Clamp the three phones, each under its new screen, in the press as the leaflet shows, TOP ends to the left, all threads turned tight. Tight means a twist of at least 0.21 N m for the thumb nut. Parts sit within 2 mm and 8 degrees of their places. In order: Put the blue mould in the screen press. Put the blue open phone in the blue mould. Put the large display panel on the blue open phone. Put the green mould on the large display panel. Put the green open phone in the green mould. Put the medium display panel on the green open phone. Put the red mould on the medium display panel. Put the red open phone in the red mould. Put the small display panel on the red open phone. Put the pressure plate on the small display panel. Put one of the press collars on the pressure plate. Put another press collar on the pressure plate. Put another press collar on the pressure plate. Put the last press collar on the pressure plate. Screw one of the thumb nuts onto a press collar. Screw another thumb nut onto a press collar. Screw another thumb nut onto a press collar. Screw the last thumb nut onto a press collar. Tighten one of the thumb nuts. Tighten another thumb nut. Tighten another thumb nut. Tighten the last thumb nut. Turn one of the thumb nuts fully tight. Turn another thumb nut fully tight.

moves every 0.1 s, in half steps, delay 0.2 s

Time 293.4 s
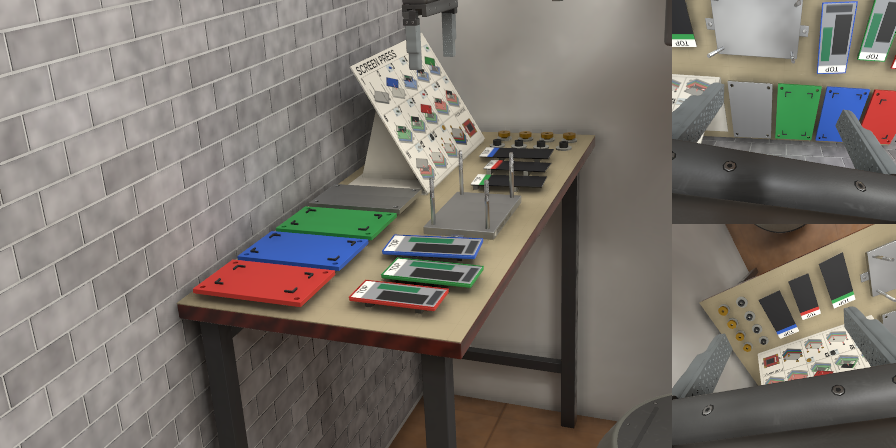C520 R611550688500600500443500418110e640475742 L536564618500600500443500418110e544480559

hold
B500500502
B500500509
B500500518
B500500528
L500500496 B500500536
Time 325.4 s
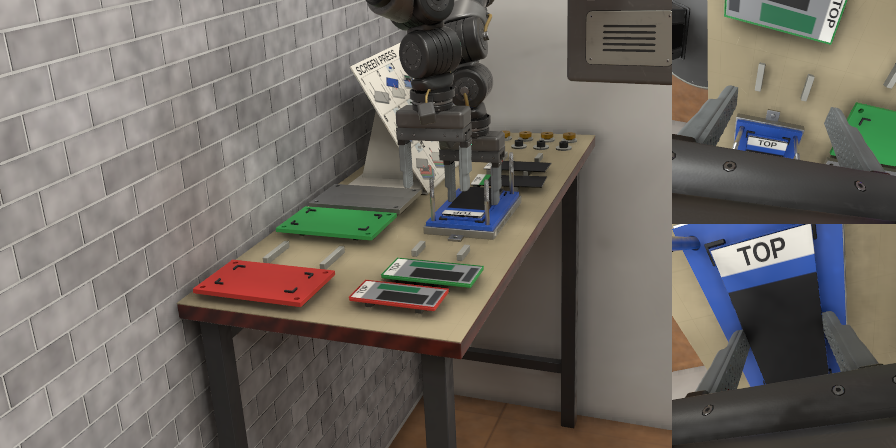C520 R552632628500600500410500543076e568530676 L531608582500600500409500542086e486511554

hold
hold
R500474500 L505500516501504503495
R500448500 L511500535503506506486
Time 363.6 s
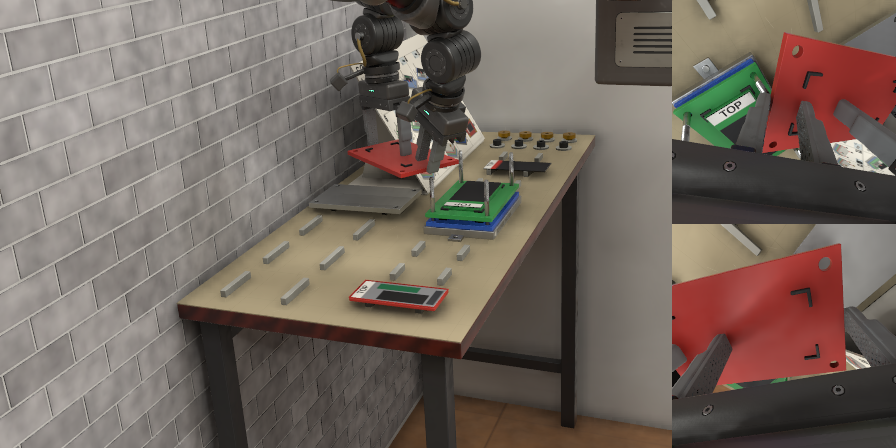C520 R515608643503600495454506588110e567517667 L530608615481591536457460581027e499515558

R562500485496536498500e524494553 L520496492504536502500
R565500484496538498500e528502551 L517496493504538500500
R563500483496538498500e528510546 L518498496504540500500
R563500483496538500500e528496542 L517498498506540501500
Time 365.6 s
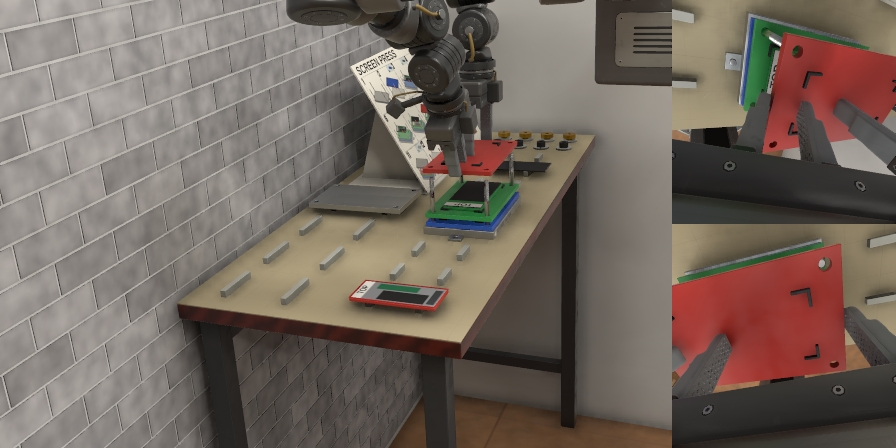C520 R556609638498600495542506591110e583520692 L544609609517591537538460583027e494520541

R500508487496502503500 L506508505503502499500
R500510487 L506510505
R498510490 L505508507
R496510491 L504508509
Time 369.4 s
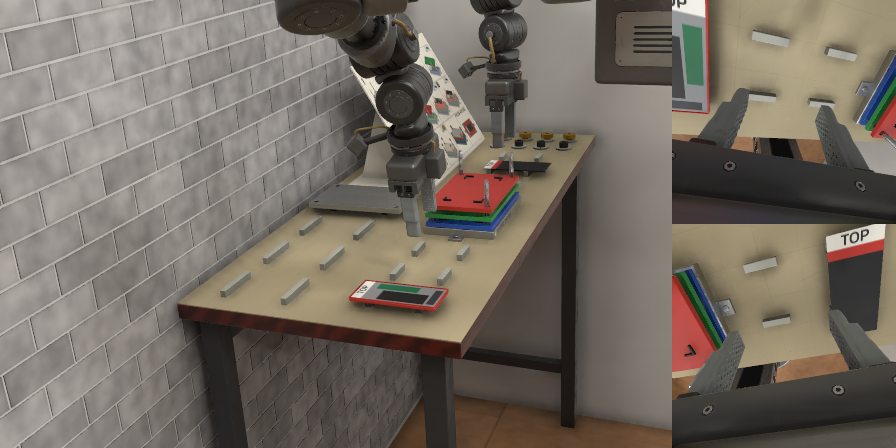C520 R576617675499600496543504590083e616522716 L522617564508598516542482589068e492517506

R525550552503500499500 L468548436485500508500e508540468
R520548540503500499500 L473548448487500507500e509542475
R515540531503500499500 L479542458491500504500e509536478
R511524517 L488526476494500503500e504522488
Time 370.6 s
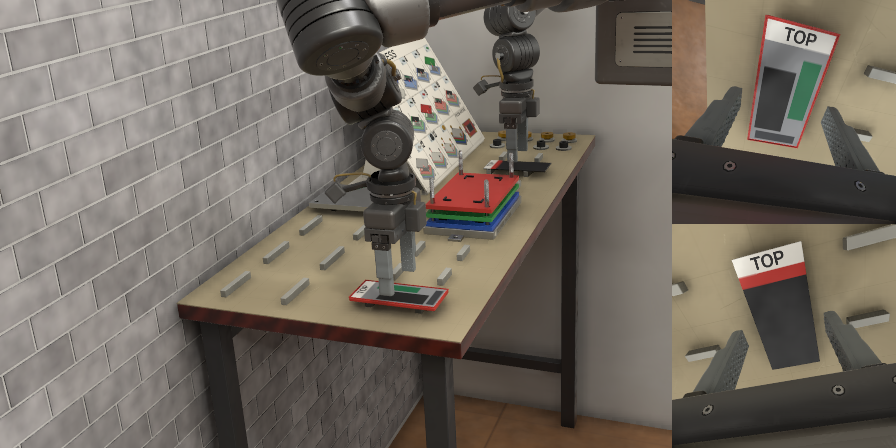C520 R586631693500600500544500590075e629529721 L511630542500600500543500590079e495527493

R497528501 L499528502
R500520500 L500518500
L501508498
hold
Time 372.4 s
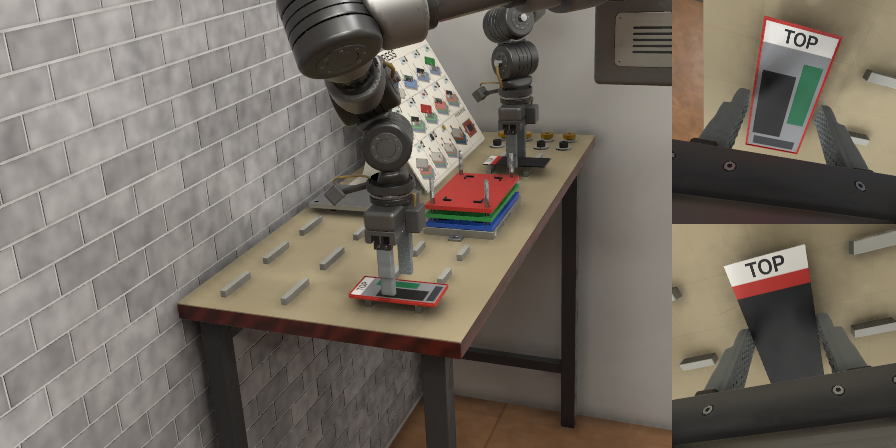C520 R585634693500600500543500590061e628532720 L511629542500600500539499592065e495528493

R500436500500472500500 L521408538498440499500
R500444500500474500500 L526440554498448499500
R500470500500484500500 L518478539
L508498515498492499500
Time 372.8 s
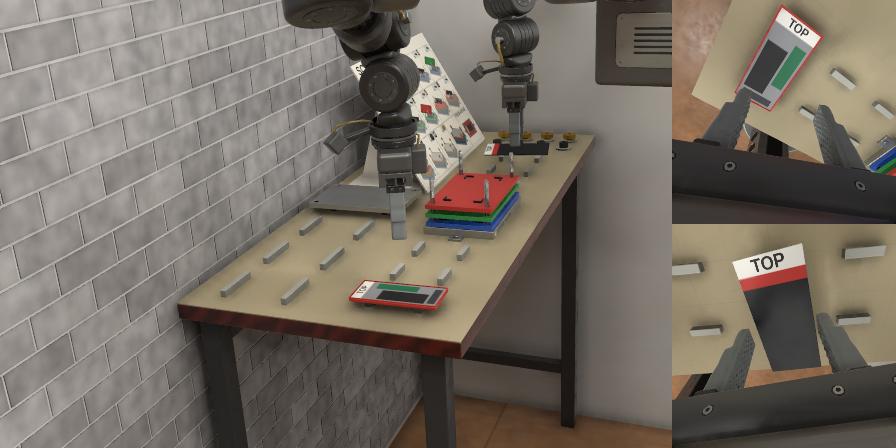C520 R585621692500600500527500596062e629523721 L514609547500600501501499600062e494515495

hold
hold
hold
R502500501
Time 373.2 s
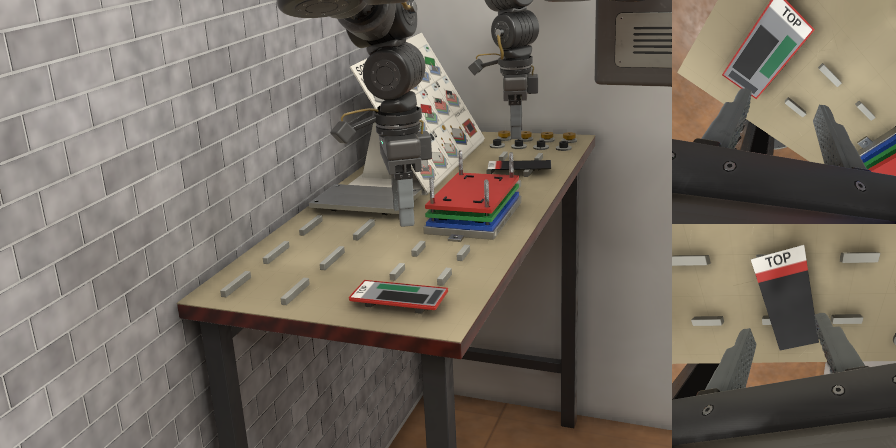C520 R585619692500600500523500597059e630521722 L515608551500600500494500600062e493513501

R501502503500500500503 L500504500500504500508
R502510501 L496522491500512500500
R502518501500500500508 L491540482500522500500
R502528501 L490552477500532500500
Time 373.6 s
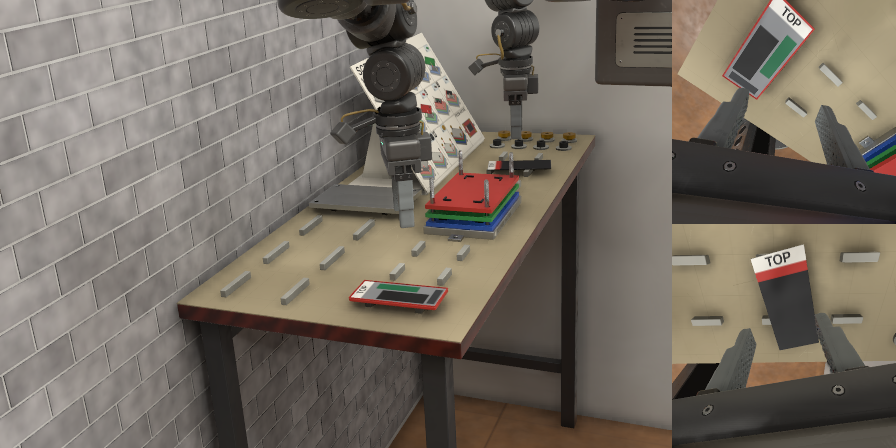C520 R585619693500600500523500597059e630521722 L515609551500600500496500600070e493513501

R502532501500498500508 L487558477500536500509
R506536501 L488560476500538500500
R505534503 L490558477502536501500
R504528502 L489552478502534501500
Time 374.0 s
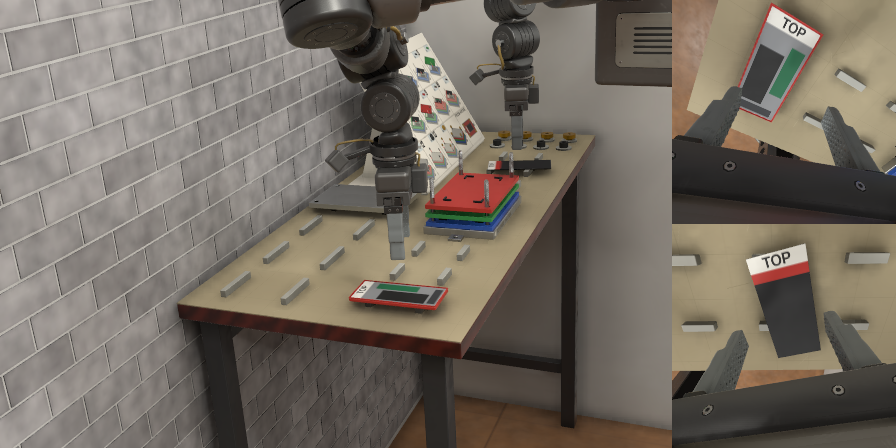C520 R586625693500600500522500598075e630524721 L513620546500600500519500598079e494520497

R502518501 L490540484500526500500
R500510500 L496522491500514500500
hold
L500500500
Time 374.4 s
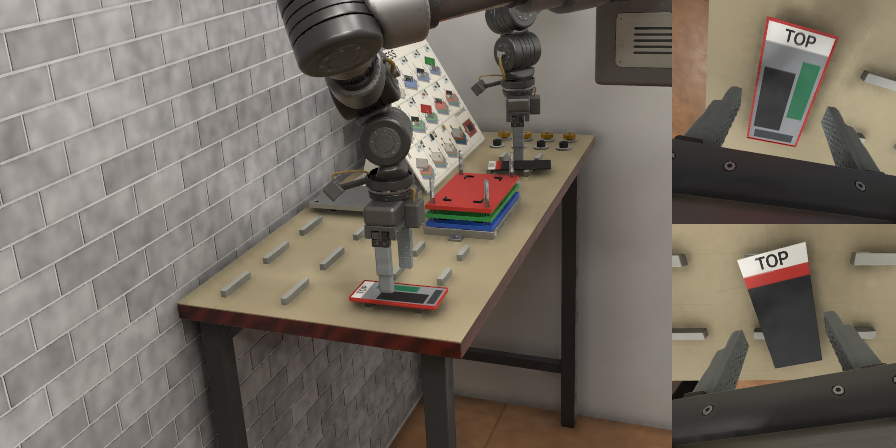C520 R587630693500600500522500598075e630528721 L511630542500600500539500592079e495527493

hold
L500500500
R496508503 L502510501
R492522507 L503522504e498510512
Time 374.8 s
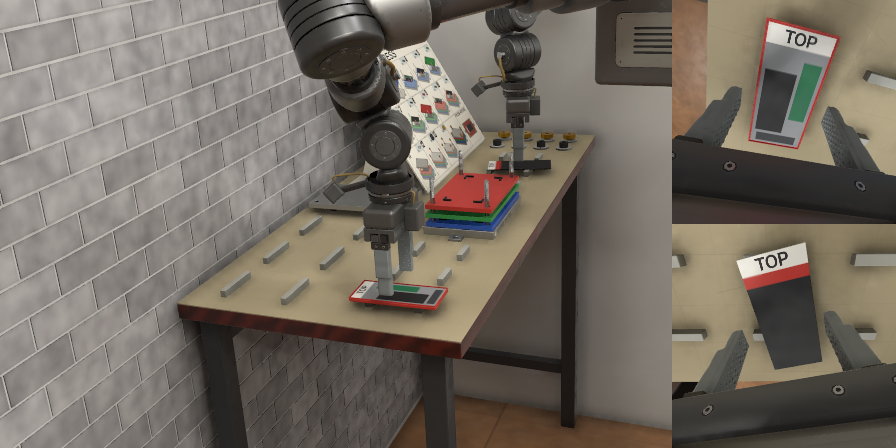C520 R587631693500600500522500598075e630529721 L511630542500600500540500592079e495528492

R491530509 L503528504499500502500
R495528504 L501526503
R499518502 L500518500
R501508498
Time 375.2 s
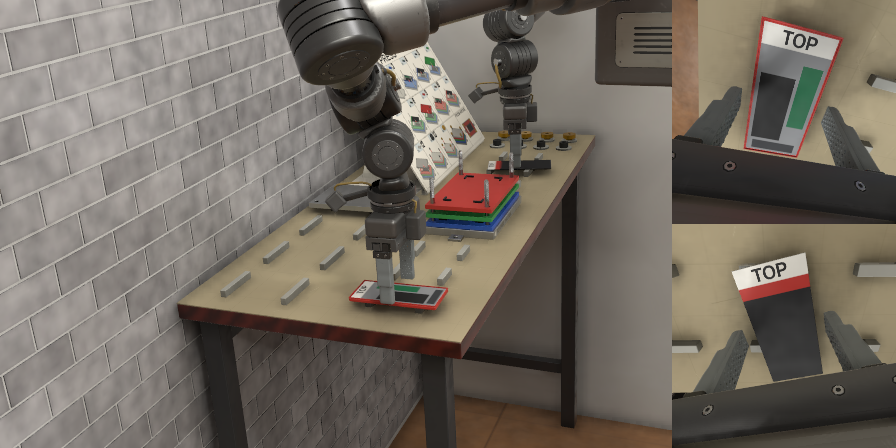C520 R585635694500600500522500598075e629531720 L511635542500600500540500592079e495530494

hold
hold
R500500500500500500484 L502500501500500500483
hold
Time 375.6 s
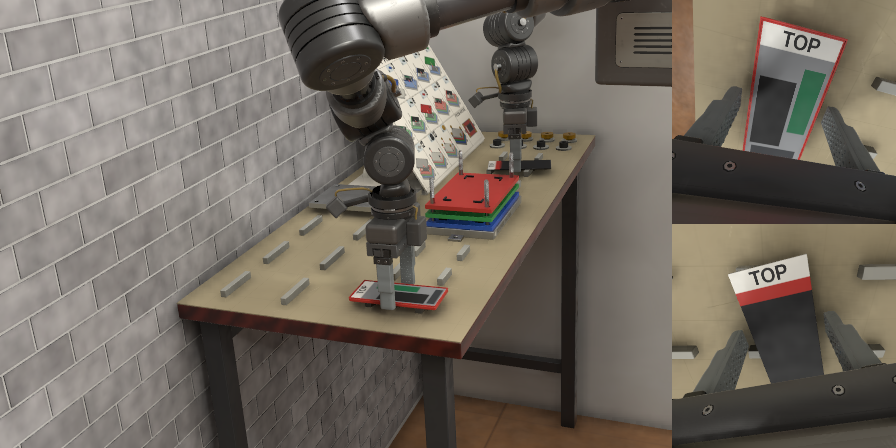C520 R585637694500600500522500598075e628532720 L511636542500600500540500592079e495531495

hold
hold
hold
L500500500500500500496
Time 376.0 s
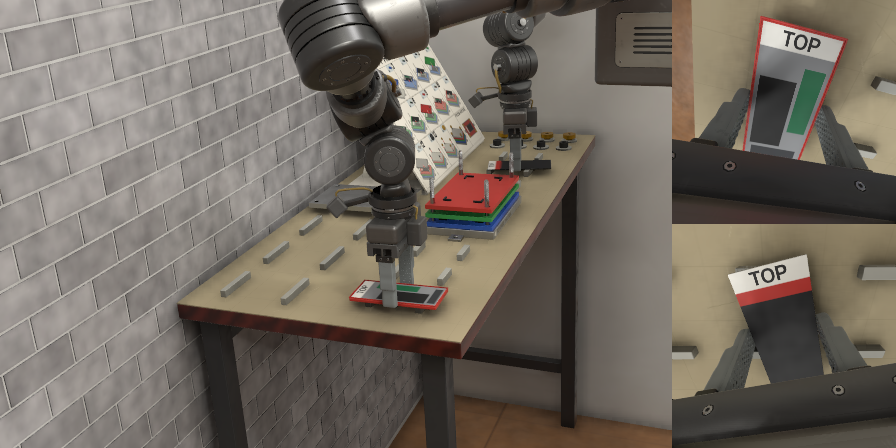C520 R585637694500600500522500598061e628532720 L511636543500600500540500592065e495531495

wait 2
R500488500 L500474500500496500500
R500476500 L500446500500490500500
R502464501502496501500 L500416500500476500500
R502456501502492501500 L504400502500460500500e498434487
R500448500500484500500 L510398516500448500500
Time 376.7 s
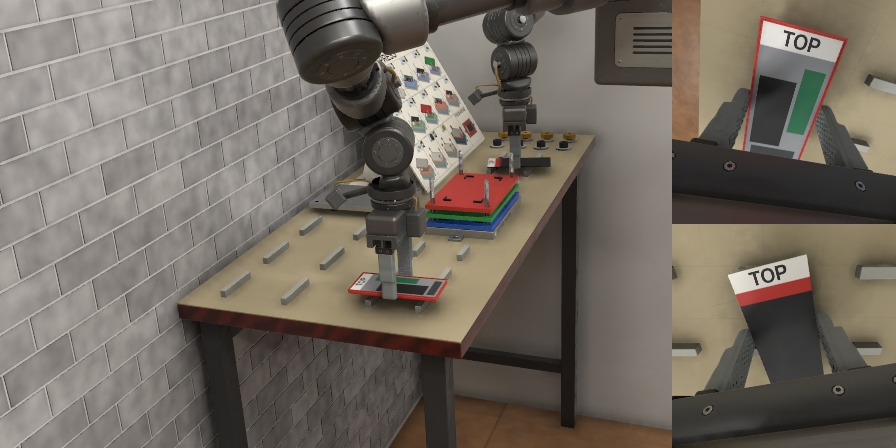C520 R585635694500600500522500598061e628531720 L511631543500600500537500593065e495528494

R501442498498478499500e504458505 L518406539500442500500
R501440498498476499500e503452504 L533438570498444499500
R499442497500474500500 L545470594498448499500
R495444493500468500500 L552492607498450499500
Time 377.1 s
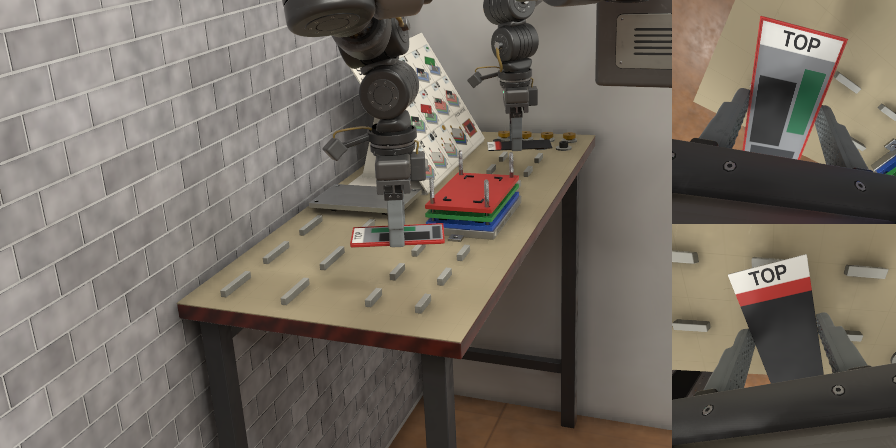C520 R585624694500600500511500599062e630524721 L513611546499600501504499600065e494515495

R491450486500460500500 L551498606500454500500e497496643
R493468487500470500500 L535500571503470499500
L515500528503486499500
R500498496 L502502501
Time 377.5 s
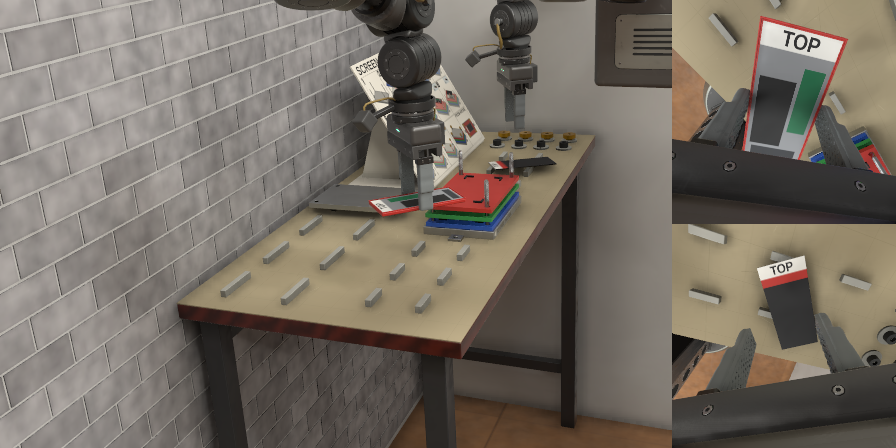C520 R584613693499600500489500599059e630516722 L523608567499600499468501595065e491513523

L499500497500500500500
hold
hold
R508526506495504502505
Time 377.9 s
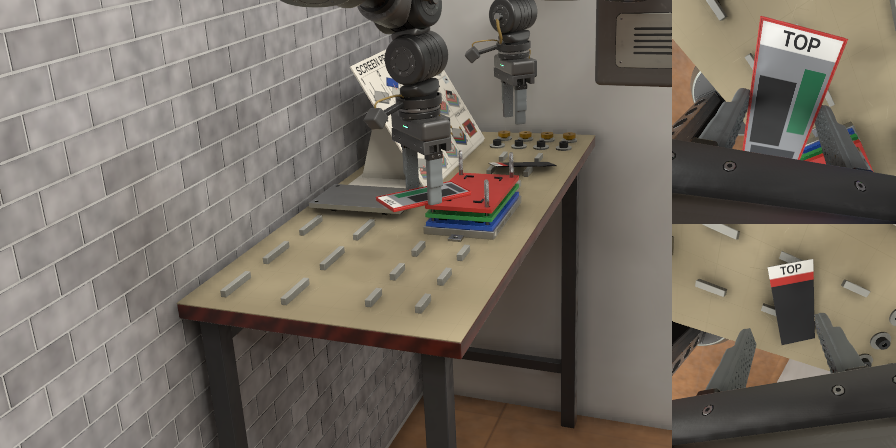C520 R584611691499600500483500599059e629515721 L525608570500600500463500593065e491513527

R514550512488506505516
R518566516484508505500
R520572517483508507500
R518570516485510508500
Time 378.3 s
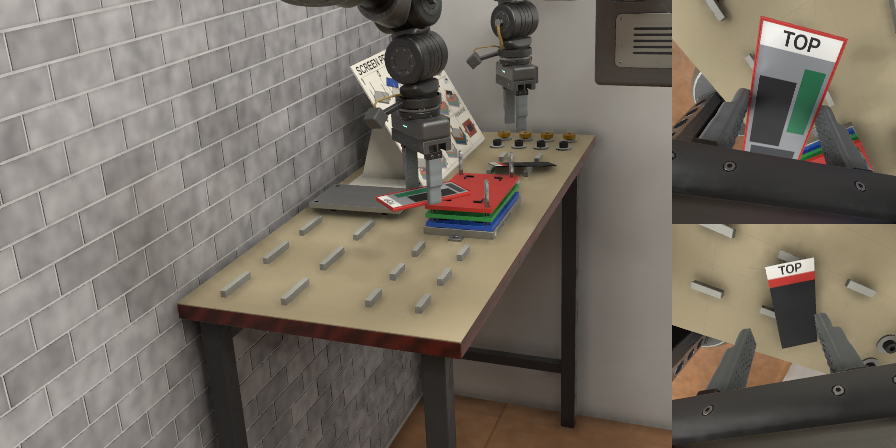C520 R585616693498600496485503599060e633519722 L525608570500600500463500593065e491513527

R515558515487508507500
R509534509491504504500
hold
hold
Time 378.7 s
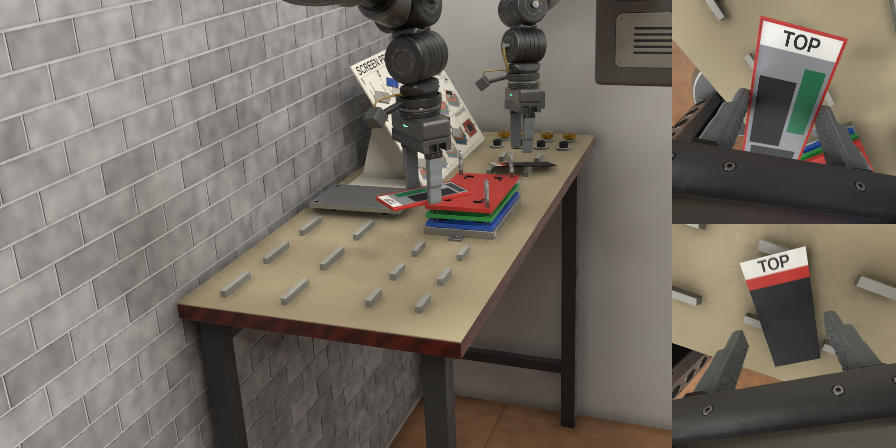C520 R589630696493599485491514599075e642528723 L525608570499600500463500593065e491513527

hold
hold
R499514497
R498526495499502502500
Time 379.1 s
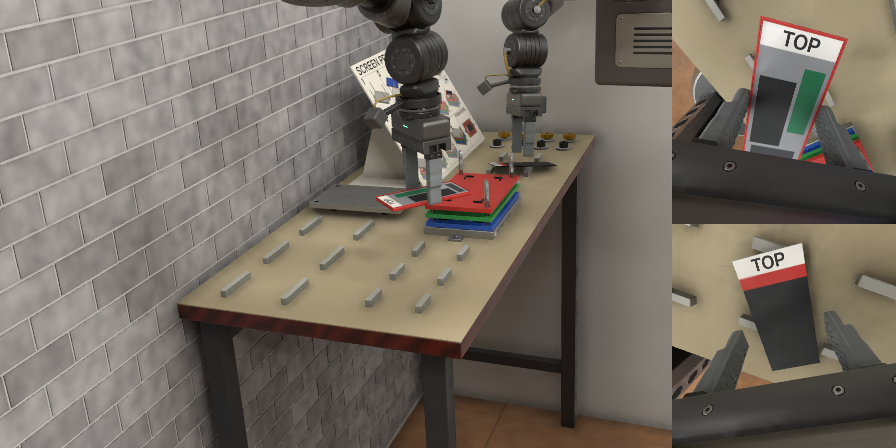C520 R589631697492598484491516598075e643529723 L525608570499600500463500593065e491513527

R497530492
R497522494
R499512497
hold
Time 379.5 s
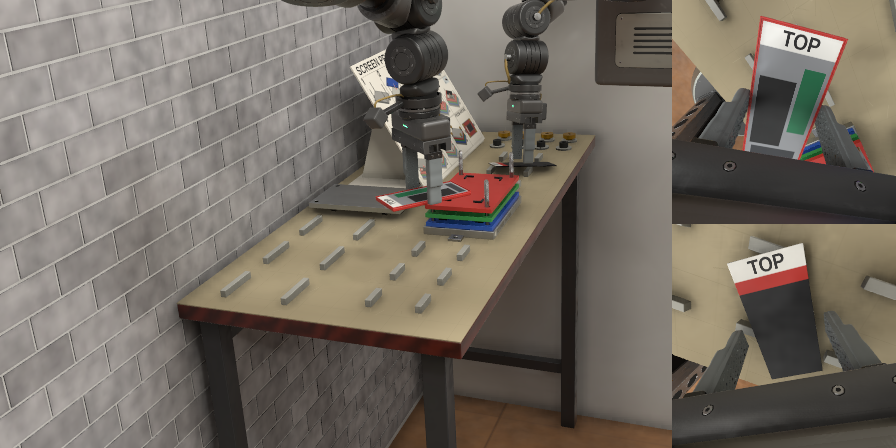C520 R589636696492598483492516598075e642532723 L525608570499600500463500593065e491513527

hold
R500500500500500500484
hold
hold
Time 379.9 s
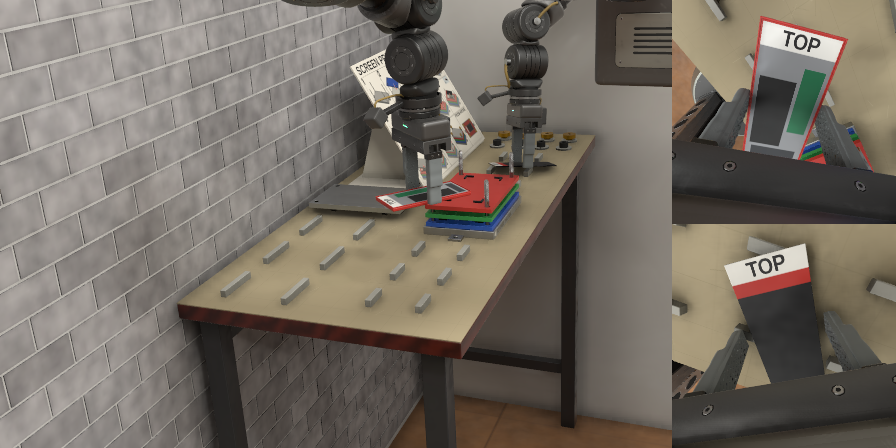C520 R589637695492598483492516598075e642533723 L525608570499600500463500593065e491513527

hold
hold
hold
R501482498500498500497 L511500522500490500500
R501462498e504472505 L523500546500480500500
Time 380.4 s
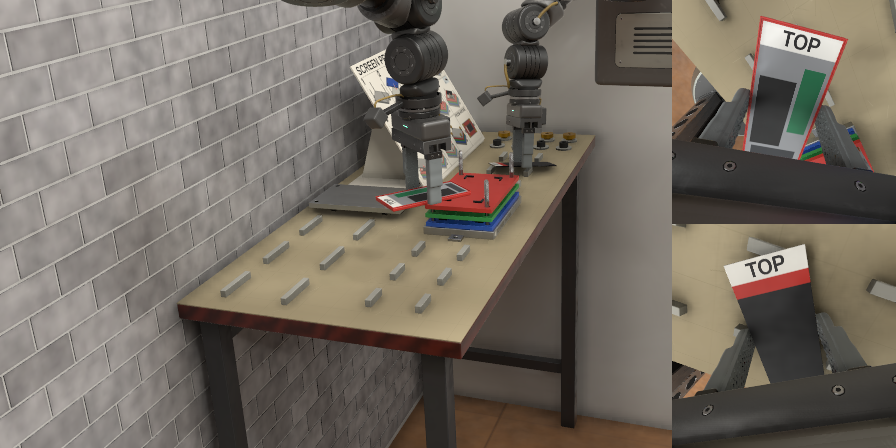C520 R588637696492598483492516598061e641533723 L525608570499600500463500593065e491513527

R500440500500490500500 L537502571500472500500
R501428503500482500500 L543502586500466500500
R498416499500474500500 L546502597500462500500
R497414494503468499500 L548500598500460500500e538500608
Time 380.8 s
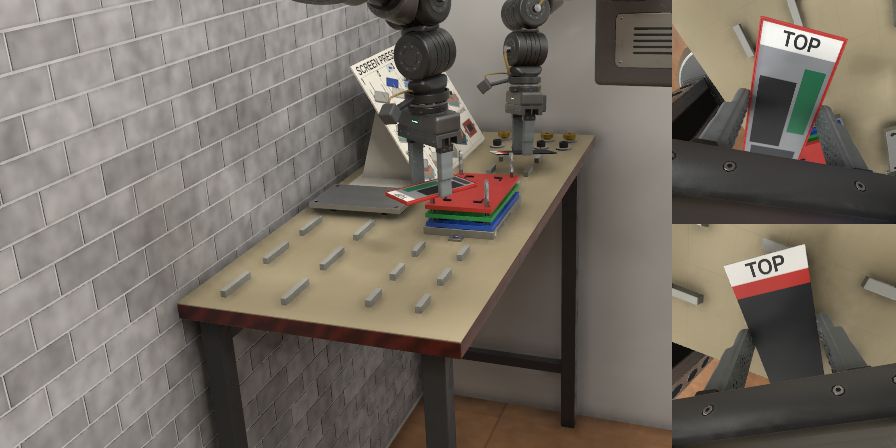C520 R589628695492598483487516598061e642528724 L530608581500600500449500586065e493513538

R487424477505456498500 L549502596500460500500e545482607
R478440461508444497500 L547502595500460500500e551482601
R467464447513434498500 L546502597503460499500e551498588
R462486439514432499500 L545504594503460499500e551512579
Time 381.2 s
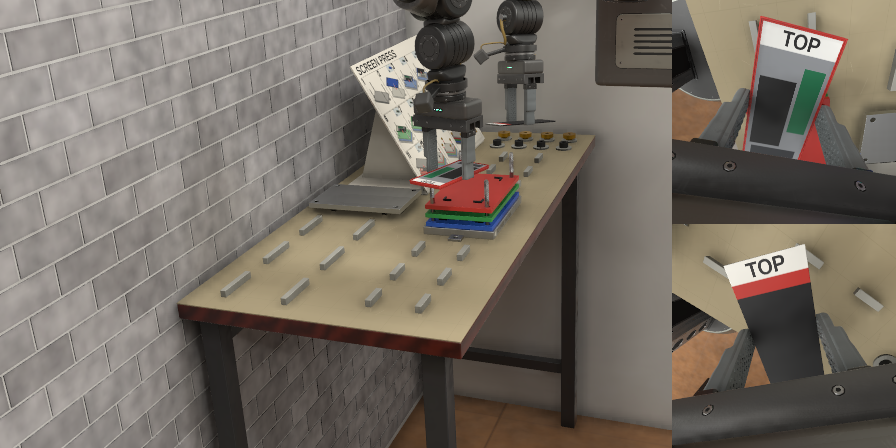C520 R587612693497599484461513591061e641518724 L540609601500600499427501568065e500513561

R458500435515432501500 L539516581501466498500
R456504434513436505500 L530530563500474500500
R464508445511446506500 L518546534500484500500
R474504459509460505500 L505546512502494501500
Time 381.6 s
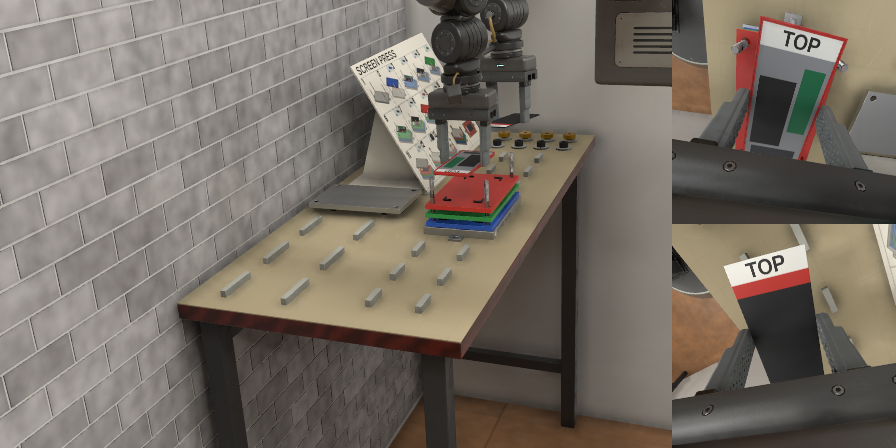C520 R579609680502600495423505564061e622513719 L548611619501600499412501547065e511514578

R485502476505478503500e466496482 L500530500
R494500490e488494493 L499510497
hold
hold
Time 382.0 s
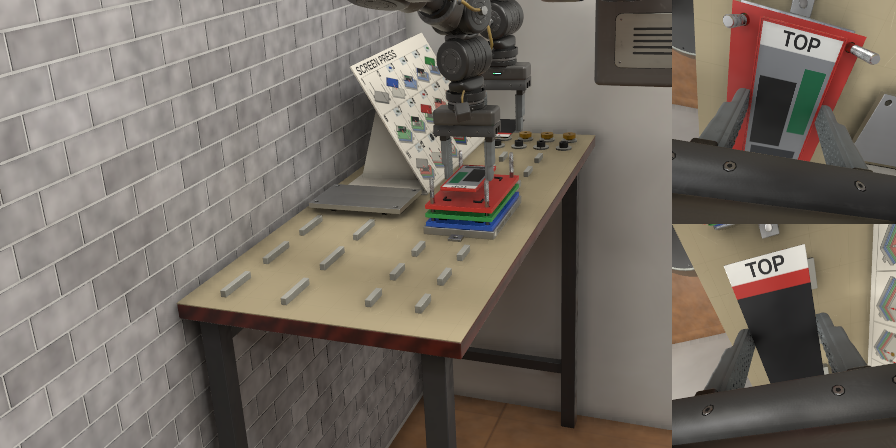C520 R574610673500600500410500543061e610513713 L550619622500600499409501542065e514522582

hold
L507508513
L512518524
L515524528
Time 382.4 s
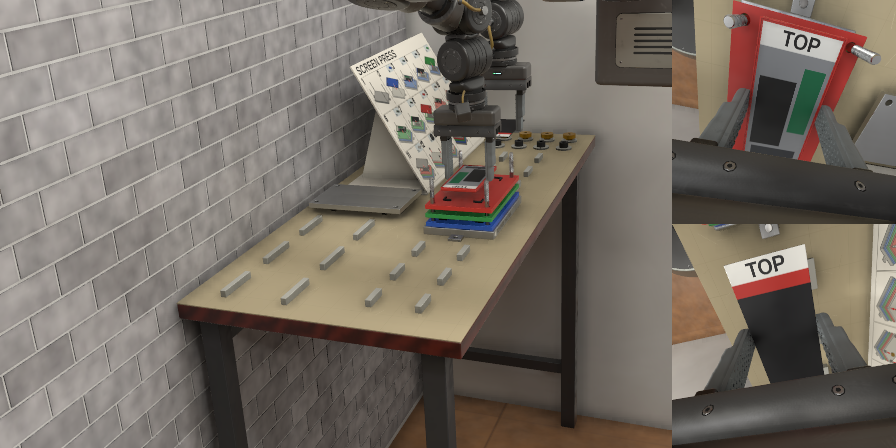C520 R574610673500600500410500543061e609513713 L550619622500600499409501542065e514522582

L513524523499500502500
L507520513
L501512503
hold
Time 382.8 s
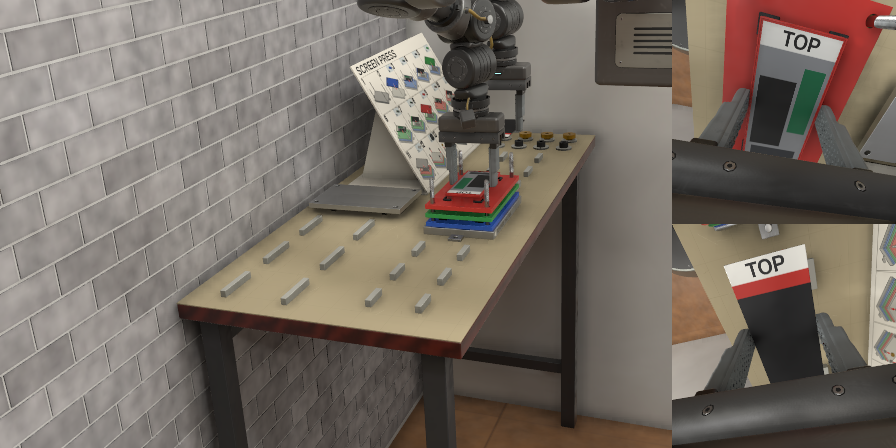C520 R574610673500600500410500543061e609513713 L553624628500600499409500543065e519526586

L501502498
hold
hold
hold
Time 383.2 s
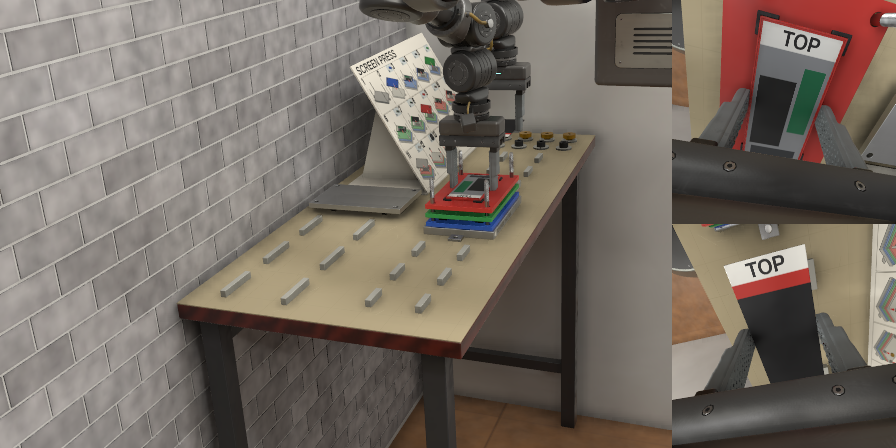C520 R574610673500600500410500543061e609513713 L553625628500600499409500543065e520527587

L500498500500500500510
hold
hold
hold
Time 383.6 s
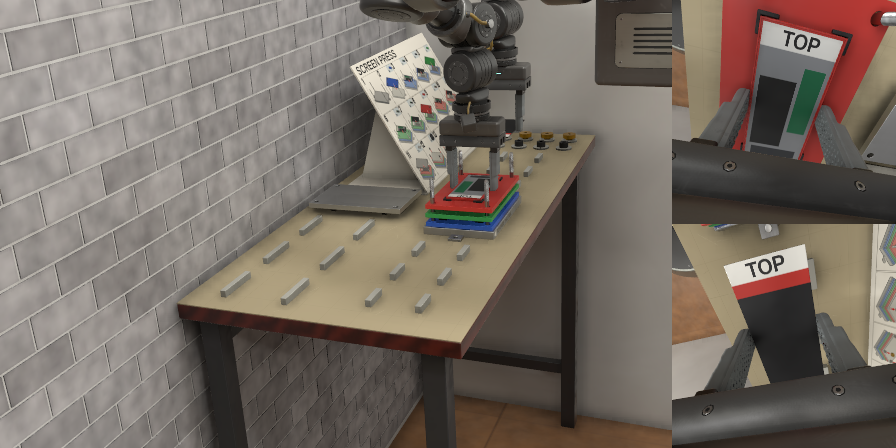C520 R574610673500600500410500543061e609513713 L553625628500600499410500543066e520527587

hold
hold
L501472498
L500442496e491454495
L491420482e479434484
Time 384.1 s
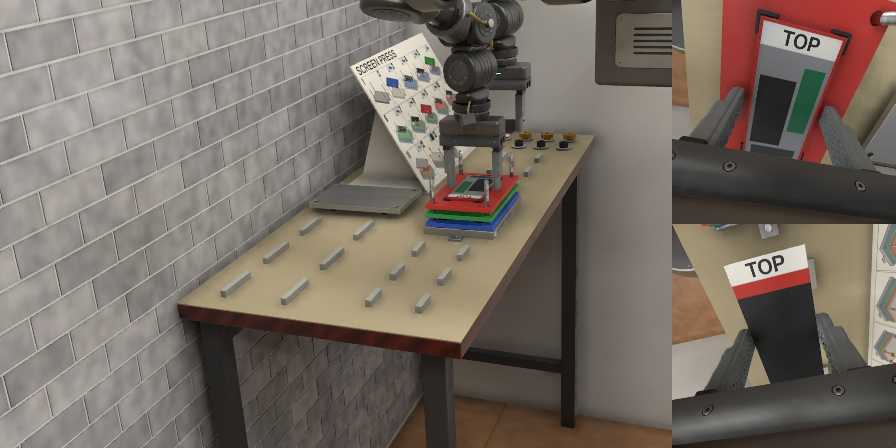C520 R574610673500600500410500543061e609513713 L553625628500600499410500543075e520527587

L482422461
L467446430
R498500495 L454480403
R491498475 L447498391
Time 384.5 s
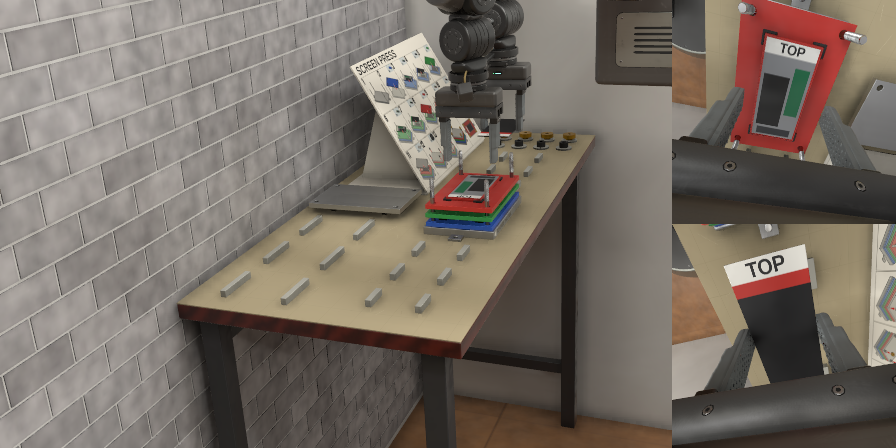C520 R574610673500600500410500543061e609513713 L550609622499600499410500543075e516516583

R482498448 L446502388e440492403
R475500419 L449502390
R469500400 L452500393
R465498391 L458500408
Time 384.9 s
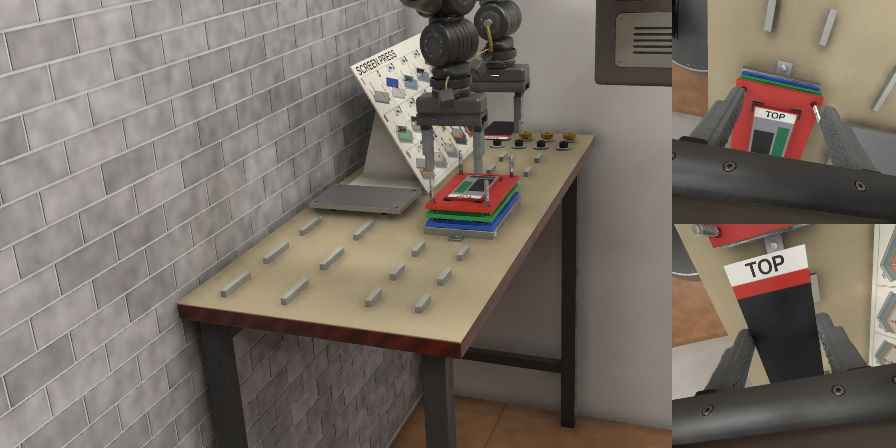C520 R572610666500600500410500544061e605513711 L540609600499600499410500543075e503513565

R465498391 L468500431
R466500392e418500419 L483500464
R467502395497500501500 L495500488
R471514408
